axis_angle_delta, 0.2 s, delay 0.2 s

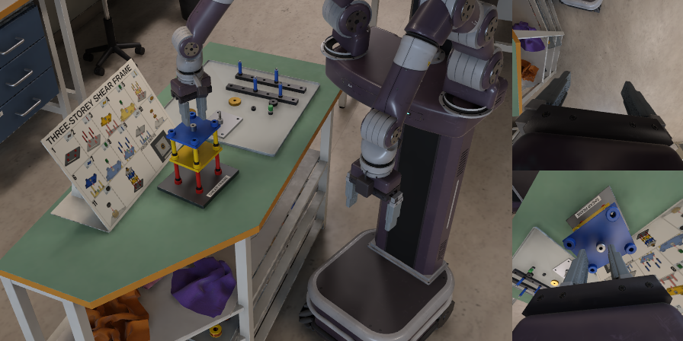R 467 -365 1002, 1 0 -100, 98 -18 1, 38. L 462 213 1035, 0 0 -100, 0 100 0, 94. Base. Camera 1354 778 2031, -53 -55 -65, -70 71 -2

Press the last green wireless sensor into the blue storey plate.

right position: -9.2 -1.9 0.2; rotation: 0.12 0.14 -0.98 2.5
left position: -0.1 0.0 0.0; rotation: -0.30 -0.95 0.00 0.1
base: 0.0 0.0 0.0
